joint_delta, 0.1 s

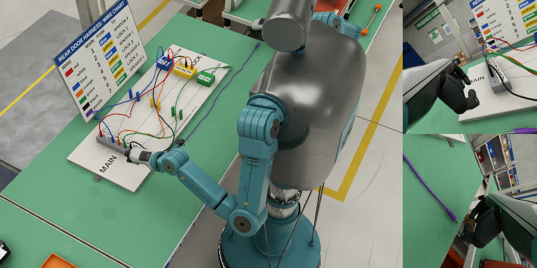R joints -20 51 17 97 34 -43 -3, 381 -582 33, 4 -36 -93, 100 1 4, 6, tips 17 32 106, 18 62 108, 7 44 74. L joints -11 21 3 123 11 -50 32, 442 294 81, 37 -19 -91, -91 -28 -32, 6, tips 17 -32 106, 18 -62 108, 6 -43 74. Torso joints 392. Base. Camera -252 1070 1443, 32 -56 -77, -87 -49 -1

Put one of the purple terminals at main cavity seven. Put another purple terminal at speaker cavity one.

R500500500500500500500499t500499499i500500500m500500500 L505498460522430430474499t500500500i500500500m500500501 B500500500
